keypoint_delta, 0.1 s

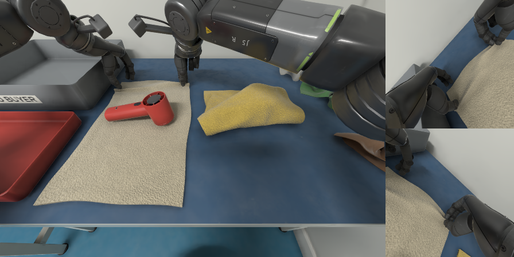R -31 235 417, -1 100 0, -11 0 99, 0, tips 17 39 123, 22 53 124, 6 47 125, -10 43 56, -22 42 51. L -224 229 410, 0 100 3, -27 3 -96, 44, tips 15 -17 124, 23 -77 126, 6 -77 125, -10 -40 66, -22 -39 60. Base. Head 0 20. Camera 1033, 0 75 66, 100 0 0

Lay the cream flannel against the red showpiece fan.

R500501500t502529486i498488495m497483490r500500500l501499501 L500503497t500500500i500500500m500500500l500500500 B500500500
